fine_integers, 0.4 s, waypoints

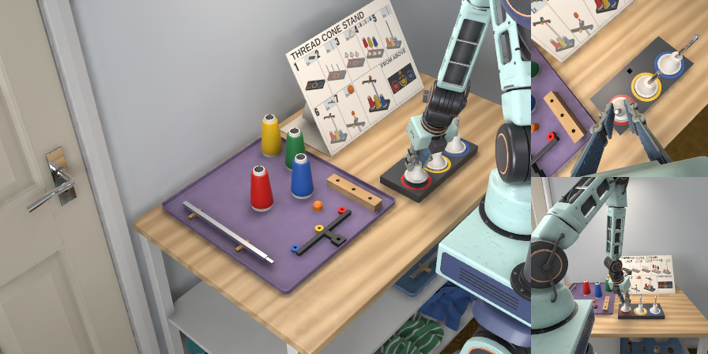R 397 -211 85, 33 -19 -92, -49 -87 1, 23. Base. Camera -394 1028 1287, 56 -52 -65, -72 -69 -7
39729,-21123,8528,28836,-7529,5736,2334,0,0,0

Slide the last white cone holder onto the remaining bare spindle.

39722,-21105,7299,28846,-7515,5746,1748,-12,-21,1
